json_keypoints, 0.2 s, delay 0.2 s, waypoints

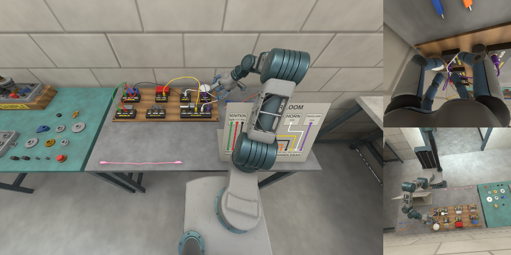R 684 44 946, 25 51 -83, -53 79 32, 34, tips 0 -28 158, 47 0 162, 0 26 158, -26 0 158. Base. Head 2 56. Camera 11 165 1536, 55 2 -83, 3 -100 0
{"arm": {"points": [653.6, -16.8, 1044.8, 697.7, 22.7, 937.0, 669.3, 65.3, 954.6], "thumb": [0.0, -27.6, 158.5], "index": [46.8, 0.0, 162.4], "middle": [0.0, 25.5, 157.6], "ring": [-26.2, 0.0, 157.6]}, "base": [0.0, 0.0, 0.000], "head": [0.032, 0.982]}

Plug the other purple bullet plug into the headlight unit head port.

{"arm": {"points": [641.9, -52.9, 1071.3, 685.2, -12.6, 963.6, 657.5, 28.7, 980.8], "thumb": [0.0, -25.7, 157.7], "index": [28.0, 0.0, 158.4], "middle": [0.0, 25.8, 157.6], "ring": [-26.3, 0.0, 157.7]}, "base": [0.3, 0.0, 0.001], "head": [0.028, 0.980]}
